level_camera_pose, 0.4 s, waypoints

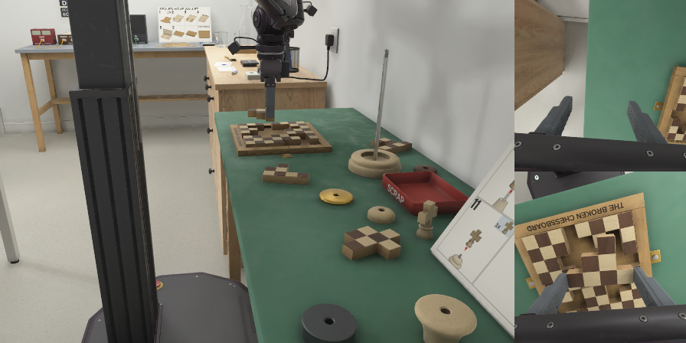R 31 250 1051, 0 100 -1, 0 1 100, 86. L 73 174 1316, 1 100 0, 13 0 -99, 73. Base. Camera 325, 0 37 93, 100 0 0
R508562513500600499500501600086 L518543579501600500513500401073 B500500500

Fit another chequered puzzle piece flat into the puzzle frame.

R508569518500600499486501599074
